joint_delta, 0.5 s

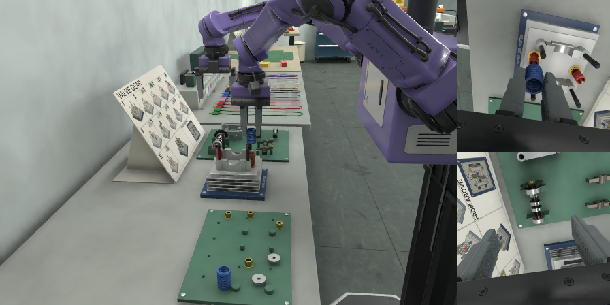R joints 130 40 48 87 -31 -95 -26, 555 -255 189, 0 0 -100, -100 3 0, 94. L joints 135 10 55 102 -26 -75 -4, 429 1 159, 0 1 -100, 100 -3 0, 24. Torso joints 700. Base. Camera 379 941 496, 11 -91 -39, -99 -11 -3

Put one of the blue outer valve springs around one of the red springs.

L484492487507473534497496 B500500500
